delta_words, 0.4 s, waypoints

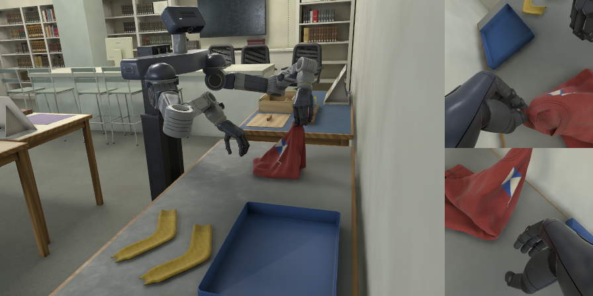R 33 479 1345, 0 100 0, 95 0 -32, 40, tips 15 20 125, 21 74 126, 4 74 125, -12 75 122, -28 76 109. L 292 378 1373, 2 100 7, 32 -7 94, 0, tips 14 -39 125, 21 -52 126, 2 -49 125, -13 -47 122, -28 -49 109. Base. Camera 599, -2 32 95, 100 5 0

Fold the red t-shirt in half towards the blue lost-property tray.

R right 1 away 3 tipaway 0t500500500i501499500m500500500r500500500l500500500 L right 1 away 3 tipaway 0t506464482i498523489m503509495r500499500l500500500 B506467500
